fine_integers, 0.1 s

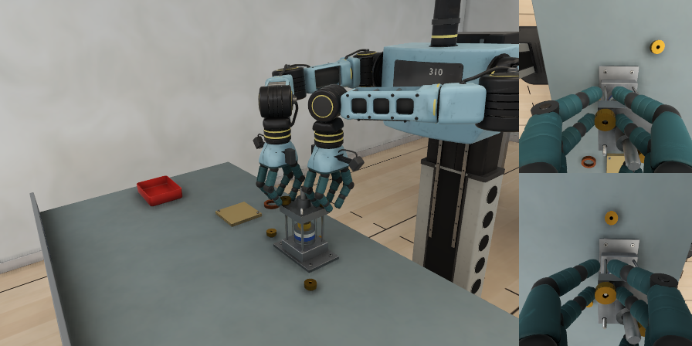R 552 -52 144, 0 0 -100, -100 -2 0, 7, tips 19 -13 129, 19 10 128, -19 19 130, -19 -19 131. L 493 46 144, 0 0 -100, 100 0 0, 10, tips 18 14 129, 19 -11 128, -19 -19 131, -19 18 131. Base. Camera 1025 622 530, -49 -79 -37, -83 55 -6
55244,-5225,14363,-22437,21958,44,684,1873,-1334,12926,1857,969,12823,-1857,1860,13042,-1857,-1857,13070,49280,4579,14402,22216,22184,16,965,1849,1447,12925,1857,-1138,12833,-1857,-1867,13091,-1857,1835,13066,0,0,0

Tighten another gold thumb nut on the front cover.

56350,-4820,14408,-28187,13855,67,2551,1873,-2083,13080,1857,2052,13077,-1857,2168,13093,-1857,-2090,13073,48222,4269,14454,14807,27700,6,2522,1849,2066,13105,1857,-2082,13091,-1857,-2093,13083,-1857,2082,13066,-6,-3,0
